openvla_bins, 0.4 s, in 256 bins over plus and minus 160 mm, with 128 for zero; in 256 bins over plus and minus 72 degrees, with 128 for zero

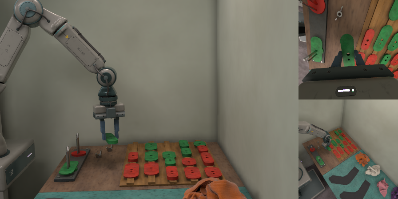R -146 137 1455, 4 99 16, 95 -9 31, 38. Base. Camera 478, -3 -99 -16

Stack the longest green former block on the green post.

81 129 88 129 154 132 66 128 128 128
